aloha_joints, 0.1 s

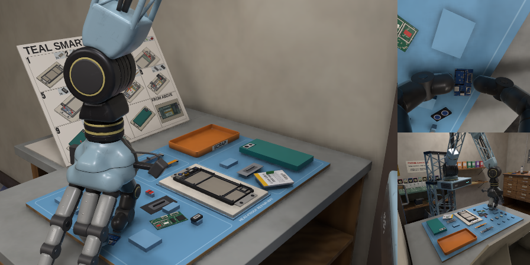R joints 27 34 18 124 -19 25 -84, 581 -98 879, 0 4 -100, 3 100 4, 23, tips 0 -24 158, 30 121 160, 0 22 160, -30 125 157. Torso joints 527. Camera 226 430 1308, 33 -87 -37, -94 -35 0
[0.476, 0.601, 0.317, 2.156, -0.324, 0.433, -1.460, 0.15, 0.000, -0.024, 0.158, 0.030, 0.121, 0.160, 0.000, 0.022, 0.160, -0.030, 0.125, 0.157, 0.527]

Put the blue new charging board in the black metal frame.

[0.472, 0.607, 0.312, 2.157, -0.328, 0.425, -1.457, 0.09, 0.000, -0.019, 0.158, 0.030, 0.124, 0.157, 0.000, 0.017, 0.160, -0.030, 0.125, 0.157, 0.527]
